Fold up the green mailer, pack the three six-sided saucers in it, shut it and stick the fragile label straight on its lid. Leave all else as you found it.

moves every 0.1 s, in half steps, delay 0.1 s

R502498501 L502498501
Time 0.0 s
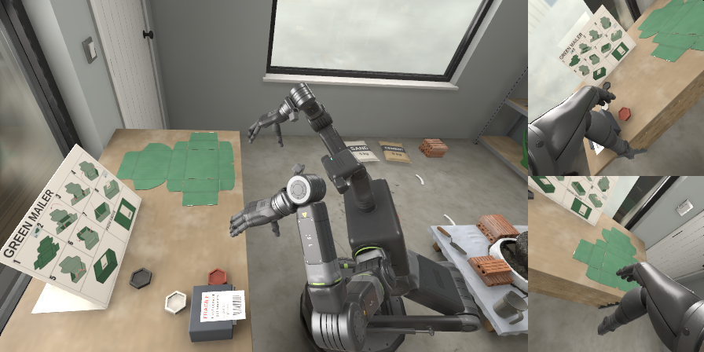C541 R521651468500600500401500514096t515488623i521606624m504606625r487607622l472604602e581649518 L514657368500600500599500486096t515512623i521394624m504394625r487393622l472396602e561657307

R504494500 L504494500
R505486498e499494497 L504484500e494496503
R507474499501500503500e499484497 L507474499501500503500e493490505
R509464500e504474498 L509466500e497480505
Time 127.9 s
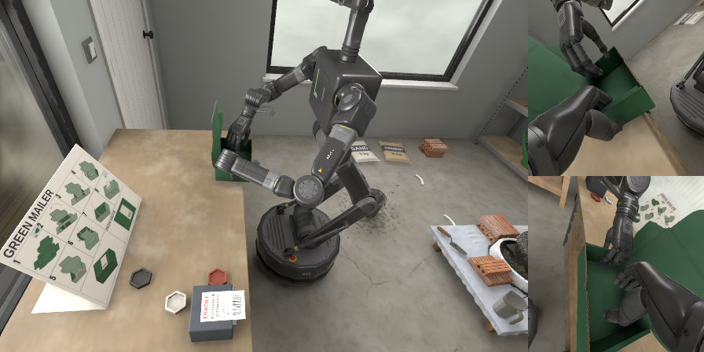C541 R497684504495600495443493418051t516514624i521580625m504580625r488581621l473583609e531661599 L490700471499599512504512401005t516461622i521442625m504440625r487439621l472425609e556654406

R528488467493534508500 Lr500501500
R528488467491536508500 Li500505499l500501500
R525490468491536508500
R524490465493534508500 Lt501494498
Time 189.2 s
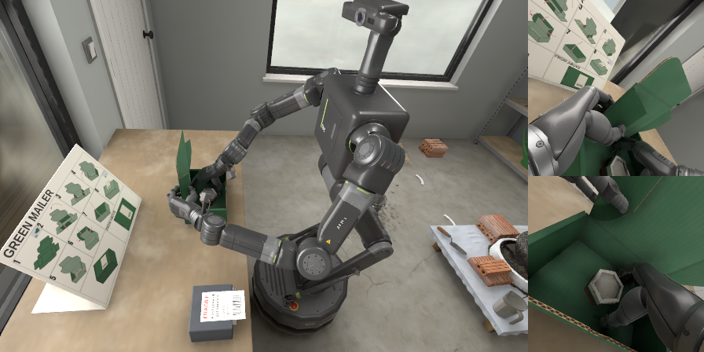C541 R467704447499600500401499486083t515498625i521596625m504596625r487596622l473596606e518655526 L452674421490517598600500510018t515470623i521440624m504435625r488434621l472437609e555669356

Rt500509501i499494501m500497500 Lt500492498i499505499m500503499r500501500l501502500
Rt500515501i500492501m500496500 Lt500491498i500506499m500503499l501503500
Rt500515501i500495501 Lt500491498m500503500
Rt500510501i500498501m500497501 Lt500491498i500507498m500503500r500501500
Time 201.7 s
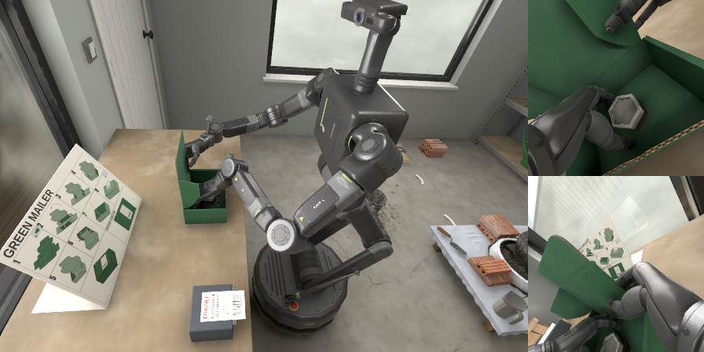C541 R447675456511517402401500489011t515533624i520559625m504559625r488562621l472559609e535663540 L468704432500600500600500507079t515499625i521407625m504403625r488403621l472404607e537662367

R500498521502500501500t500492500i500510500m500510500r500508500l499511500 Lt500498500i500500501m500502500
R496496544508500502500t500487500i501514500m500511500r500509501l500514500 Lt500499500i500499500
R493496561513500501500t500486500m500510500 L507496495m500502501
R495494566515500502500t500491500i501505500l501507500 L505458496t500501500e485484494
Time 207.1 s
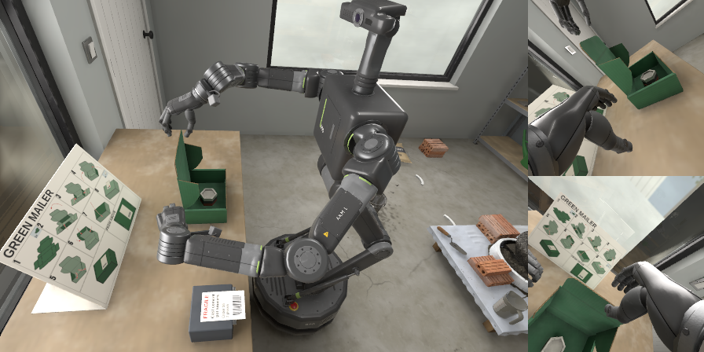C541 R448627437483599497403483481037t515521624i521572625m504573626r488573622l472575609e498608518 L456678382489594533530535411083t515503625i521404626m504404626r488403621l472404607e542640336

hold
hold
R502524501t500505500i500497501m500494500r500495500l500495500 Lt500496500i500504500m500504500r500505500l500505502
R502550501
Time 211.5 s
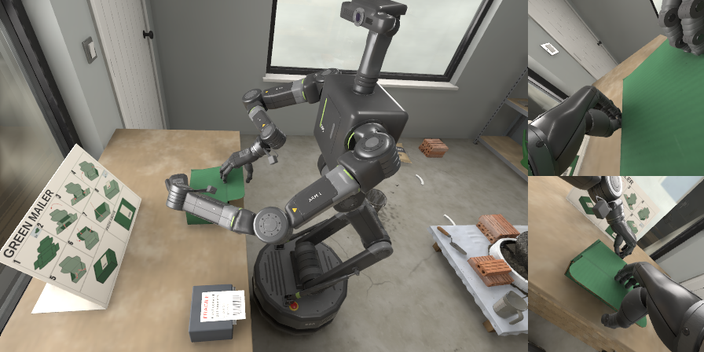C541 R496681443493600499402493480079t515498625i521593625m504593625r488596621l472591609e509641527 L446692434489594533530534411000t515459624i521449626m504450625r487449622l473447609e526648364

R497510501506500473500t500490499i500508501m500514500r500507500 Li500503499
R500506500506500478500t500497499i500505500m500512499r500503501l499509496
R500504500505500480500i500502499
R500504500504500481500l499505498
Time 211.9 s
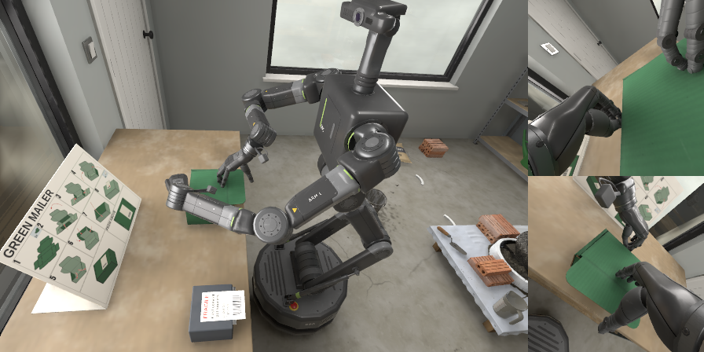C541 R496683443511599502403511480096t515490623i521602626m504608625r488604621l472600604e509640526 L446693434489594533530534411000t515459624i521449626m504451625r487449622l473447609e526648364

R495502502502500485500
R490500501m500499500
R487500499502500497500
R487500499m500499500
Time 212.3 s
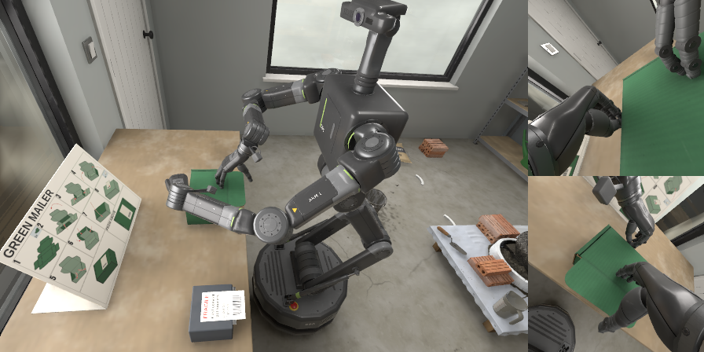C541 R494683443518598504404518480096t515491623i521603625m504606625r488604621l472601604e508639525 L447692434489594533530534411000t515459624i521449626m504451625r487449622l473447609e526648364

R487498499501500498500e496490500
R486498501m499500500e496490502
R486498501
R488498500499500497500
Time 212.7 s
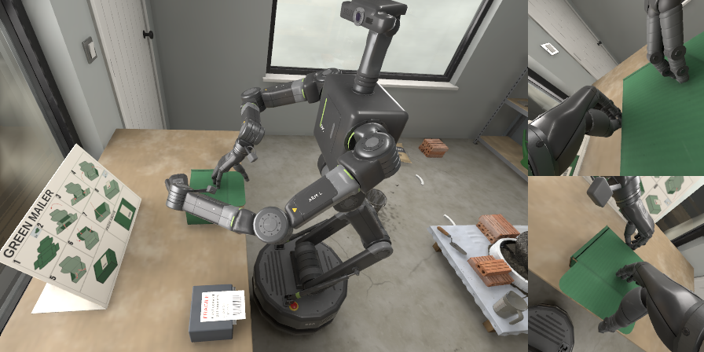C541 R491683443519598504404519480096t515491623i521603625m504605625r488604621l472601604e508638525 L446693434489594533530534411000t515459624i521449626m504451625r487449622l473447609e526648365

R488498500m500500501
R487498499501500498500
R487498499501500498500
R487498499
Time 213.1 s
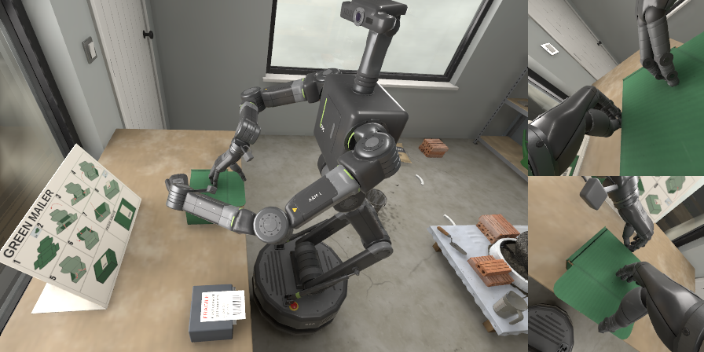C541 R488682443520598504404521480096t515491623i521603625m504603626r488604621l472601604e507637525 L447693434489594533530534411000t515459624i521449626m504451625r487449622l473447609e526648365

R487498499
R487498499501500498500
R488498500m500502499
R489498499499500497500
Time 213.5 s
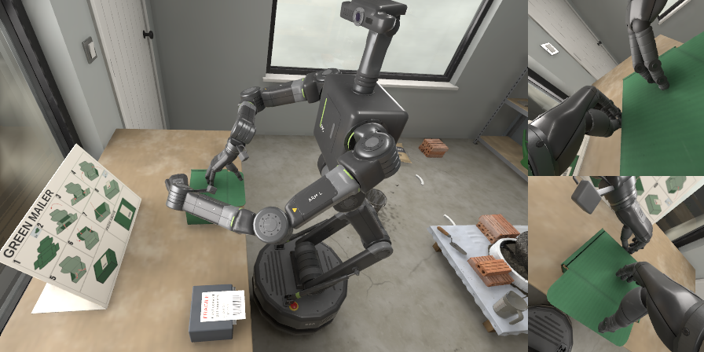C541 R485682443521598505404522480096t515491623i521603625m504603626r488604621l472601604e507637524 L446693434489594533530534411000t515459624i521449626m504451625r487449622l473447609e526648365

R494498499
hold
R500498500
hold
Rm501501500
hold
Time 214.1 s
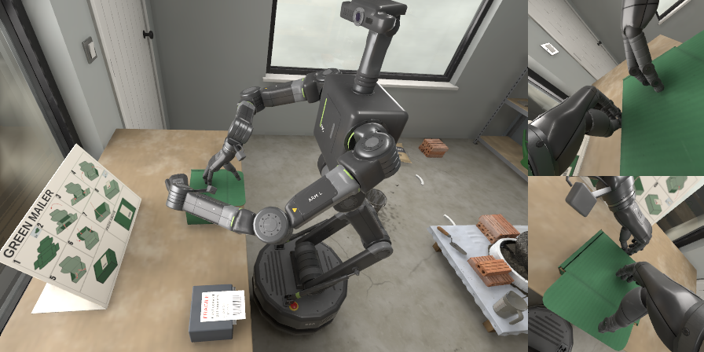C541 R484682442522597504405522480096t515491623i521603625m504604625r488604621l472601604e507636524 L446693434489594533530534411000t515459624i521449626m504451625r487449622l473447609e526648365

hold
R507504499500500509500 L504498500
R514512499496500523500 L508498498
R519520499494500531500m500501500 L511498497
R521522500493500533500 L513496498
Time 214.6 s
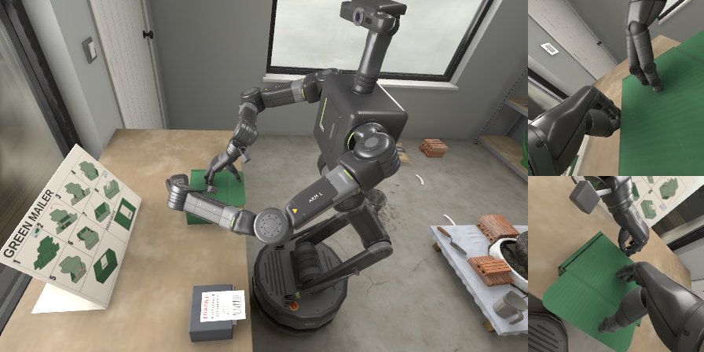C541 R485684442508600502402508480096t515491623i521603625m504605625r488604621l472601604e508639526 L448693434489594533530534411000t515459624i521449626m504451625r487449622l473447609e527648363

R516520500493500533500e513522510
R512520500493500533500e513520510 L505498498
R509522500493500533500m500498501e517524507 Lt502488496i499507497m500502499
R508524502493500533500m500498501e519528506 Li499508497
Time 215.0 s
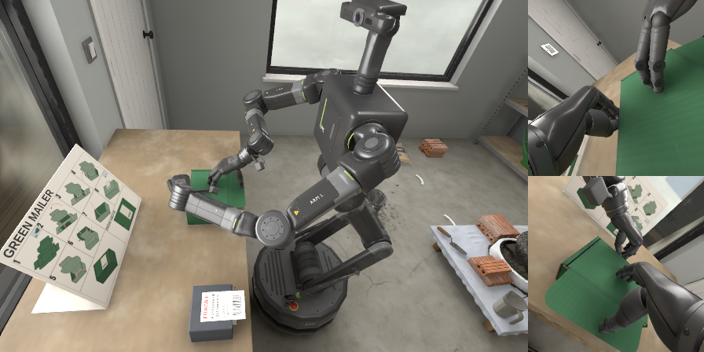C541 R486688442484599497403484481096t514489623i521603625m504605625r488604621l472601604e511643528 L449692433489594533530534411000t514458624i521449626m504451625r487449622l473447609e527648362

R519520504494500527500t502501501e518526505
R536514506497500517500
R536510506497500514500m500497500
R523512504495500520500t502500500m500496500
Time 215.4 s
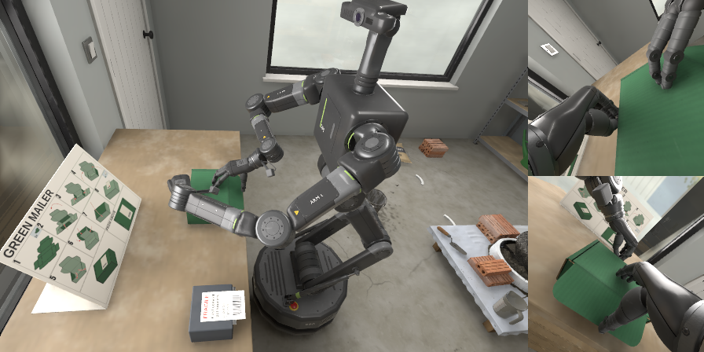C541 R491690442470595494407469481096t515489623i521603625m504605625r488604621l472601604e514648528 L449693433489594533530534411000t514457624i522449626m504451625r487449622l473447609e527648362

R508512502495500525500
R502510501496500523500t501502500
R497508501497500521500t500502500m500499500e505510496
R496506500495500520500t499502500m500501500e503506495
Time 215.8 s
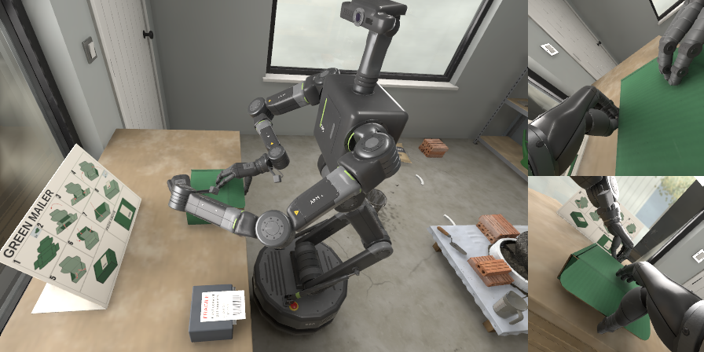C541 R491692442455589491413454482096t517490623i521603625m504602625r488604621l472601604e517652528 L449693433489594533530534411000t514457624i522449626m504451625r487449622l473447609e527648362

R496500500496500519500
R496490500497500514500t499502500
R491484500t499504501 L505498503
R489478499500502500500t499505501 L508498502t502487495i499509497m501503499
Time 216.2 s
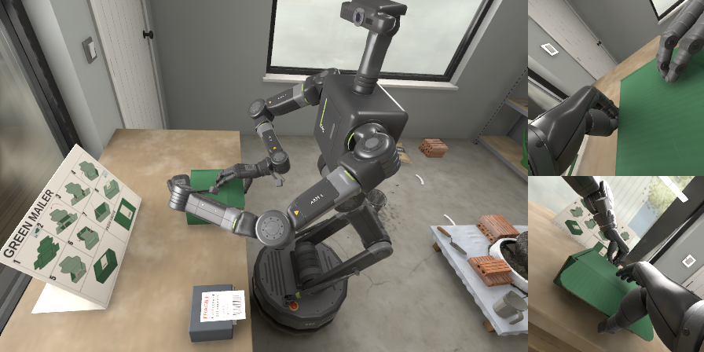C541 R490691442446584489418445483096t516489623i521603625m504603625r488604621l472601604e517652528 L448692433489594533530534411000t514457624i522449626m504450625r487449622l473447609e527648362

R485476498 Lt503485493i498510495m501504498
R480476498501500498500 L510498503t503484493i498511495
R473478499500500496500 L511498504t504481491i498513494m500505497
R467482497501500494500 Lt505477489i499515493m500507496
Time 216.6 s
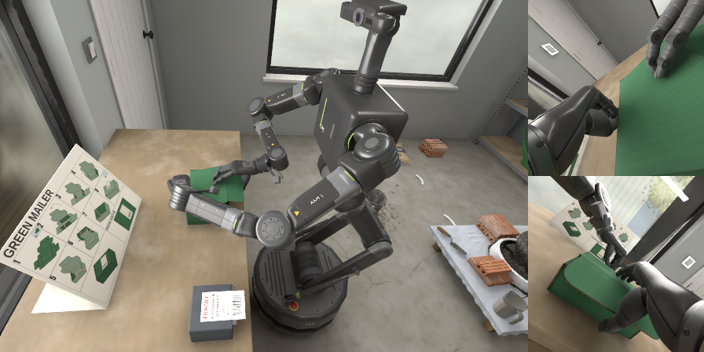C541 R487687442449585489416448483096t515491623i521603625m504604625r488604621l472601604e516650528 L449692433488594532530534411000t513456623i520449625m504450625r487449622l473447609e528648362

R455482498503502486500e478468502 L510498506t506476488i500516493m501507496
R448486498507502472500i500499501
R453490499508502465500 Li497515493
R469496498508500465500i500493503m500494502r500498501 Lt505479489
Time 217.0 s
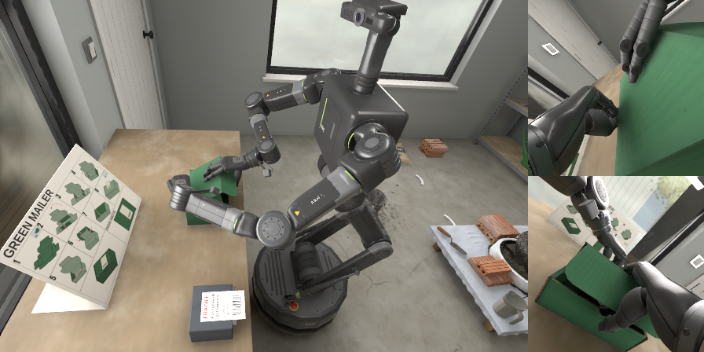C541 R479683441460591492410460482096t515491623i521610623m504609624r488607620l472601604e511643528 L449692433488594532530534411000t513453622i521449626m504450625r487449622l473447609e528648362

R479498500507500467500i500491503m500492502r500496502 L510500506
R484498500505500466500i500490503m500491502
R484500500505500466500i500489504m500490502r500496502l500502499
R484504500508500465500m500490502r500496501e484474491 Lt504480490
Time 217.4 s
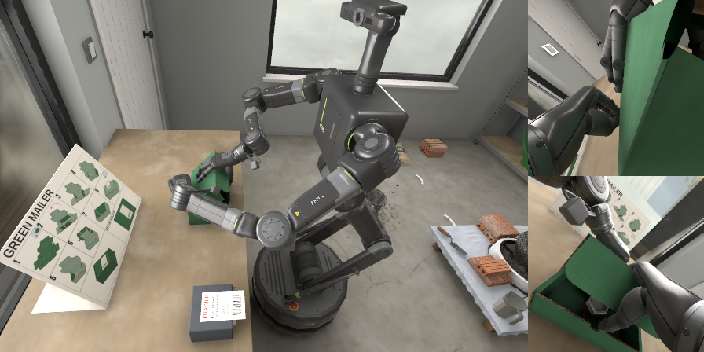C541 R475680440477597495405476481096t516492623i521607623m504607624r488606622l472602604e508638527 L449692433488594532530534411000t514452622i524451625m505450625r487449622l473447609e528649361

R483510502509500464500t499502500i500489503e484474488
R481516501508500461500i500489503m500490501r500496501
R484522500509502459500i500489503m500491501
R487514499507500463500m500492502 Lt503484492i496511495m500506497
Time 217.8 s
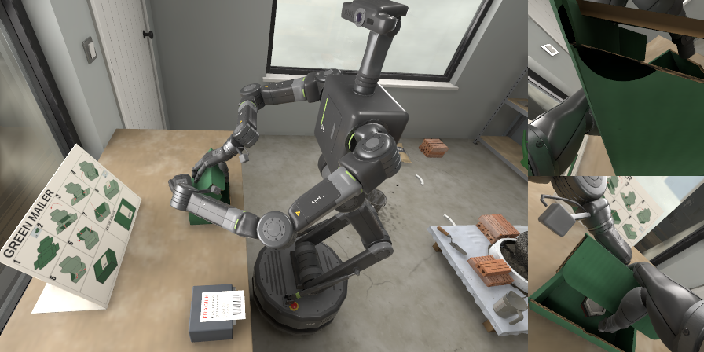C541 R472680440496600500402496480096t515493623i521604625m504603625r488602622l472603603e506634525 L450692434489594533530535411000t514452622i524451625m505450625r487449622l473447609e528649361

R497506501505500471500t499502501i500490503m500493502r499499500 Lt502492496i497506497m499504498
Rr500501499 Lt501501500i498502500m499501500
Rm500495501r500503499 Lt500504501i499501500m500500501
Ri500492502m500495501
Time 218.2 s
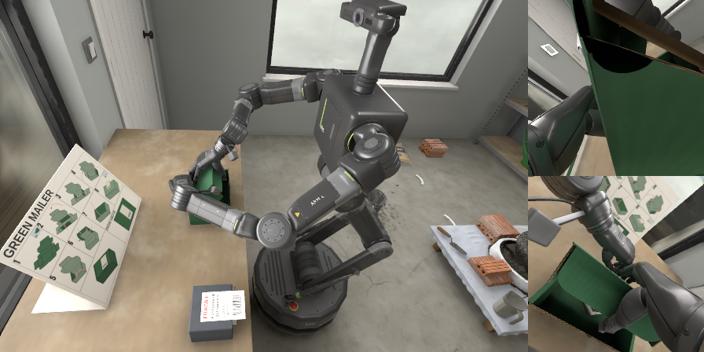C541 R471679440505600501402505481096t515491623i521602625m504602626r487602622l472603603e505632523 L450692434489594533530534411000t514455623i523449626m503450625r487449622l473447609e528649361

Ri499493502m500496501
L498482483m500500499
L492456454500496500500
Rm500496501 L497436441506496501500
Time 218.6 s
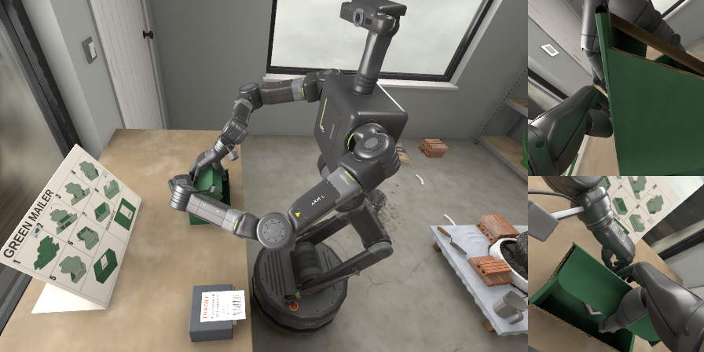C541 R471679440505600501402505480096t515491623i521603625m504602626r487604622l472603603e505632523 L449689429488594532531534411000t514457623i522449626m504450625r487449622l473447609e529647358

Rt500503500 L512432450516498504500
Rm501497500 L529438466525500509500t501500499
Ri500494501 L540448479531502511500m500501500
L544454488533504511500
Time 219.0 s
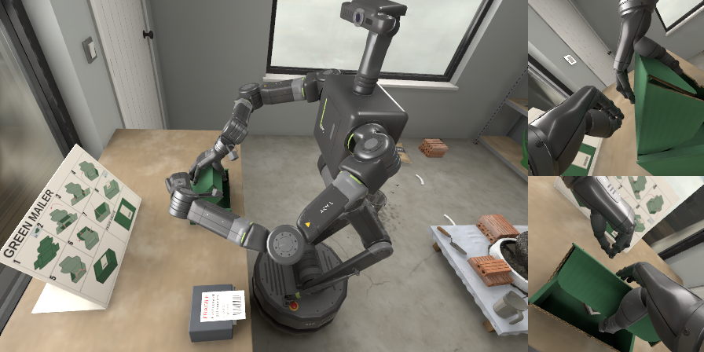C541 R471679440505600501402505480095t515493623i521603625m504602625r487604622l472603603e505632523 L452677422484588544530547417000t514457622i522449626m504449625r487449622l473447609e534647350

L543456492533504511500e548526476
Rm500498501 L536470505525502509500
L529492518
L523510532
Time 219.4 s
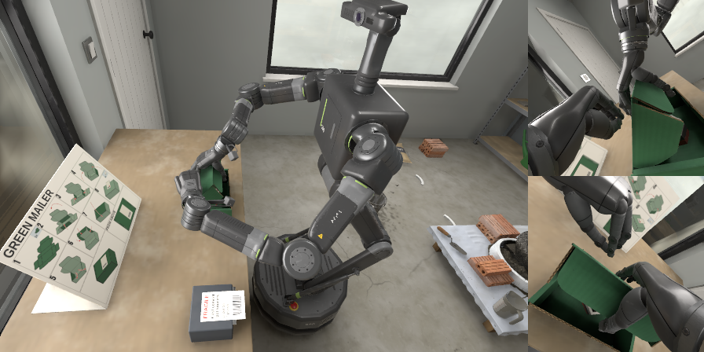C541 R471679440505600501402505481094t515493623i521602625m504603625r487604622l472603603e505632523 L460669422479577561524564427000t514457622i522449626m504450625r487449622l473447609e543653345

Rt500502501i500496502 L520514534
R510498503500500500500m500499500 L516512525
R512482502498502515500i500496501 L509506512
R511466501497506526500 L506500506
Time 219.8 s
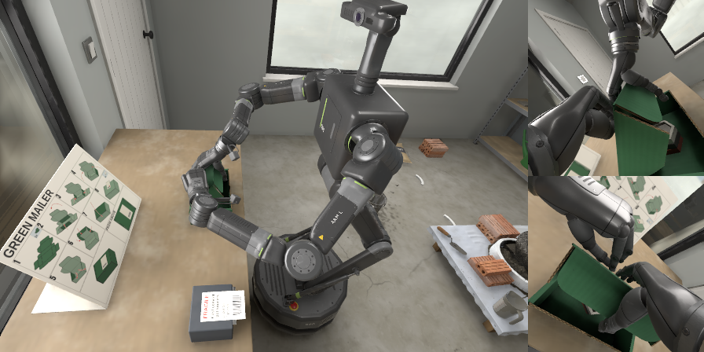C541 R471679440503600501402503481095t515492623i521602625m504603626r487604622l472603603e505632524 L464672427479577561524564427000t514457622i522449626m504450625r487449622l473447609e546656346

R510456499494506531500t501503501m500501500
R509454500493506533500i500503500 L505500503
R507454499495506534500i500505499m500502500e496492500 L506502506
R507460499495508534500e495494493 L508504507
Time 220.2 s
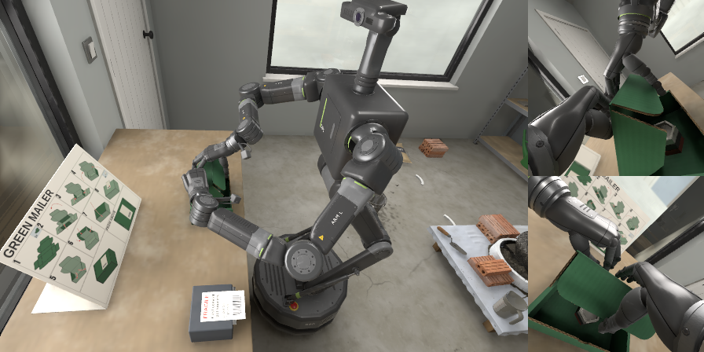C541 R472670440476597497404476486096t514490623i521602626m504603626r487604622l472603603e505632525 L464672427479576561524565428000t514457622i522449626m504450625r487449622l473447609e546656346

R507468499495510536500 L508506509
R509474500495512536500 L509506512
R509476500495514536500l500499500 L510508515t501494498i500504498m501502499
R508484498496512528500 L512510516t503484494i499510496m501505498
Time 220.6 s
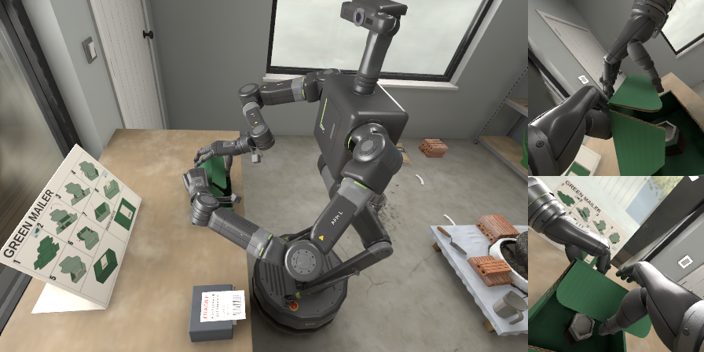C541 R473665440452588497412452494096t513488622i521603625m504604626r487604622l472603603e505634521 L464671428478576561525565428000t514457622i522450626m504450625r487449622l473447609e546656346

R506496497498506515500t504507502 L516516516t504476489i498514493m501507496
R505504496500502509500l500501500 L521520516
R505506496499500506500t505507502 L522522515
R505506496 L519520511t504480491
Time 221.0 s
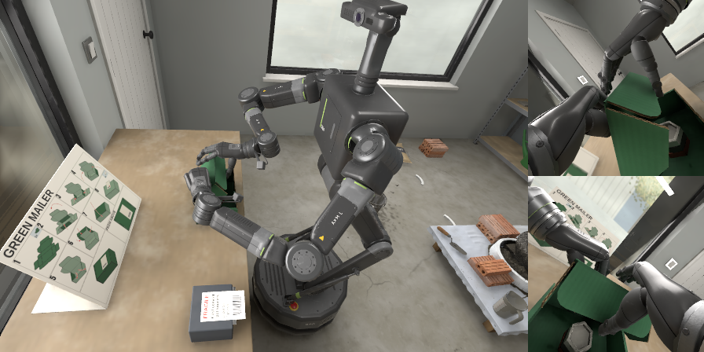C541 R475666439445583498417445496096t514487622i521603625m504604626r487604622l472603603e505636519 L466673430478576561524565428000t514452621i524452625m504450625r487449622l473447609e547657346

R504508498499502502500t504507502e498500495 L517518507
R504508500 L515514506
R504506500 L515514506
R504508500 L515516506
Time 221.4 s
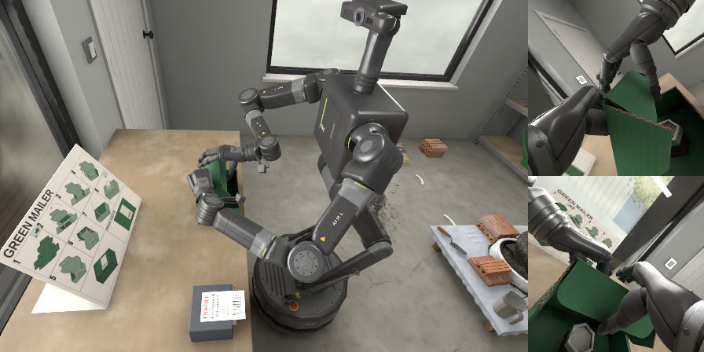C541 R476668439444583498417444496096t515488623i521603625m504604626r487604622l472603603e506637518 L467674431478576561524565428000t514451621i524452624m504449625r487449622l473447609e548658346

R503506502 L515518506
R502504501 L515518506t503489495i495510496m500507497r500504500l500504500
R503504499 L513520505t501498499i496506499m500505499
R504504500 L513520505t500505501i498503499m500502499
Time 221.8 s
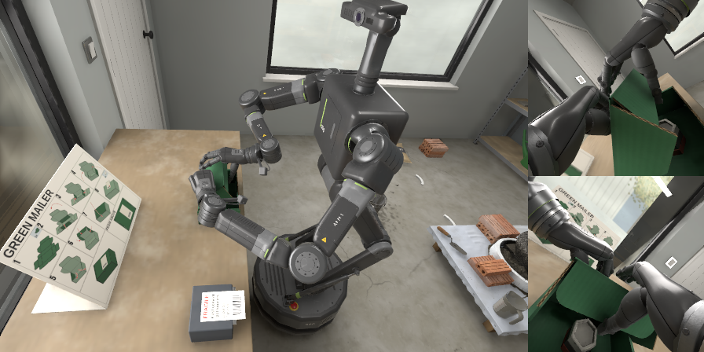C541 R477671439444583498417444496096t515488623i521603625m504604626r487604622l472603603e506639518 L469676431479576561525565428000t513452622i522449626m503450626r487452622l473450610e549659346

R506504501t503506501 L511514504t501505501i500504499m500502500
R504504500 L511514504t501503500i500504499
R504504500 L511516504i500503499
R504502500 L513518505
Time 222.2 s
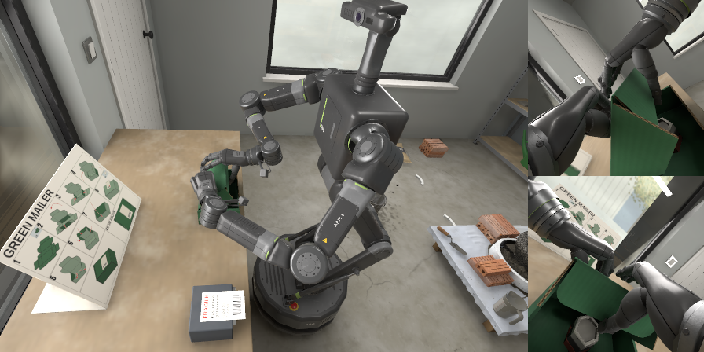C541 R478673440444583498417444496096t516490623i521603625m504604626r487604622l472603603e507640518 L470677431478576561524565428000t513455622i522450626m503451626r487453622l473451609e550659346

R504502500 L513520505
R504500500t501504501 L512520507
R505500503 L510518506498502499500
R503502502t499504501 L505512503t500501500
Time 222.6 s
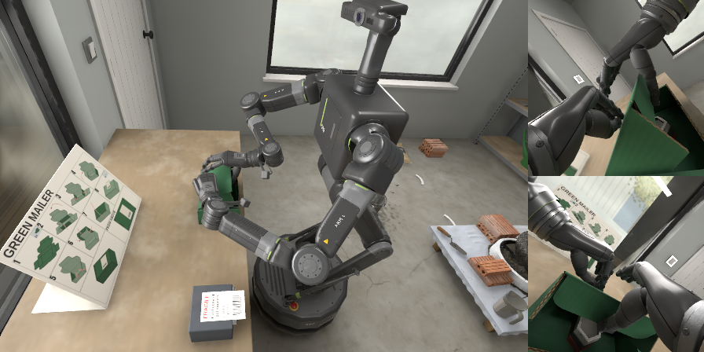C541 R479674439444583498417444497096t517490623i521603625m504604626r487604622l472603603e507641518 L471680431479576561524565428000t513456622i523450626m503451626r487453622l473451609e551660346

R501500503
Rt498504501 Lt501498499i499505498m500501499
Li499506498
Lt501497500m501501499
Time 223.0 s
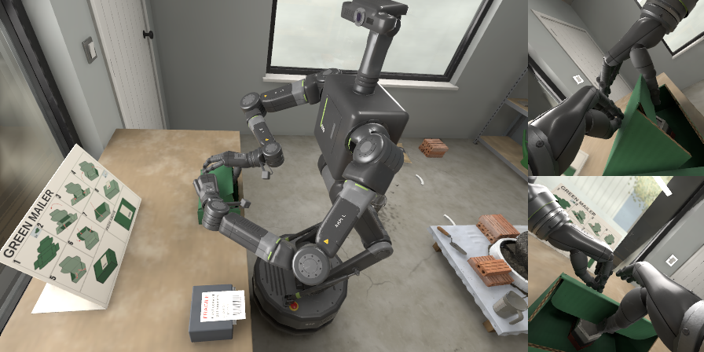C541 R479674440444583498417444497096t517489623i521603625m504604626r487604622l472603603e508641518 L472680431479576561524565428000t514456621i523449626m503451626r487453622l473451609e552661346

R502498504t498505501 L502508504i498506498
R507496504500502500500 L504508505498502499500m501502499
R511496504t498505501 L505510503498504499500t502497500i498506498
R511496504500502500500t498505501 L505510503
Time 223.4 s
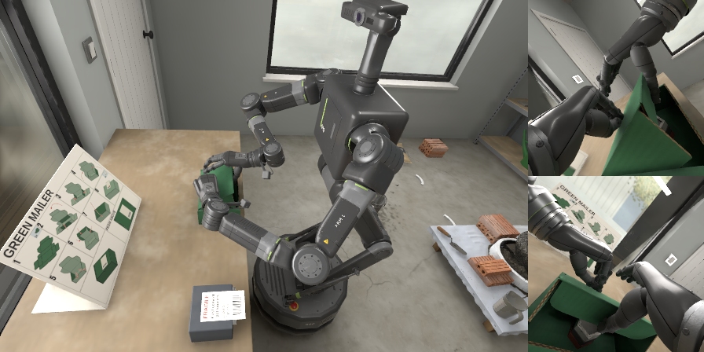C541 R480674440444583498417444498096t515490623i521603625m504604626r487604622l472603603e508642518 L472680431480576562523565427000t513455622i522450626m504450626r487453622l473451609e551661347

R511496504500502500500 L505510503
R511496504e497498494 L505512503498502499500
R510498503 L507512504
R510498503 L506512506
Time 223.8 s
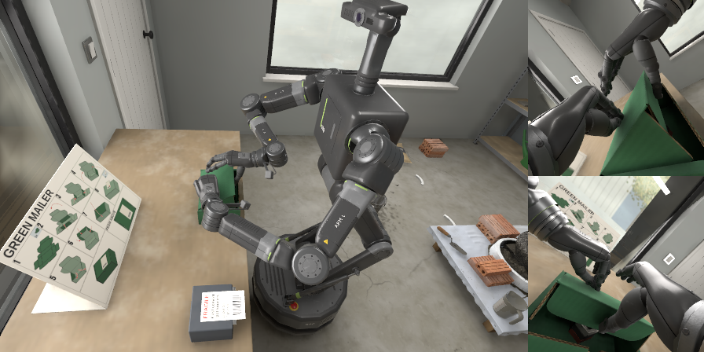C541 R483674440444583499417444498096t514490623i521603625m504604626r487604622l472603603e507642517 L472681431481576562523565427000t513454622i522449626m504450626r487453622l473451609e551661347

R511498501 L506512506
R512500502 L507514504
R511500504 L507514504
R511500504t501504501 L507514504
